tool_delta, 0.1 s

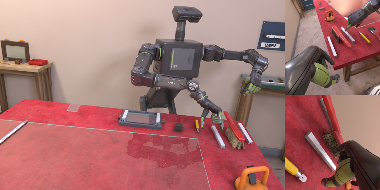R 380 541 1064, -2 86 -51, 100 0 -4, 53, tips 15 0 124, 15 93 125, 6 43 74, -10 40 66, -21 40 59. L 622 443 1334, -43 90 4, 7 -1 100, 18, tips 15 -24 125, 15 -70 125, 6 -43 75, -10 -40 66, -21 -39 60. Base. Camera 593, 2 35 94, 100 -7 0

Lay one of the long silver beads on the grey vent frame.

R515503521500499500501t501499500i500500500m500500499r500500500l500500500 L500500500500500500499t500500500i500500500m499500500r501500500l500500500 B500500500
